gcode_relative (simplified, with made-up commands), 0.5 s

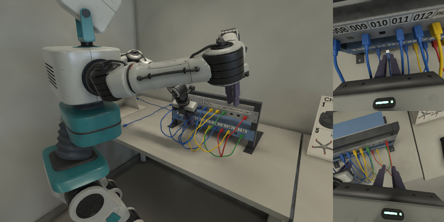R 534 -343 279, 25 -5 -97, -17 -99 0, 23. L 557 -80 79, 48 13 -87, 26 -97 0, 13. Base. Camera -152 -754 530, 58 73 -36, 78 -62 0

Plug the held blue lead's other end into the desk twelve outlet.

T2 G91 G1 X12.0 Y3.2 Z0.2 A0.0 B0.0 C0.0 S0.1
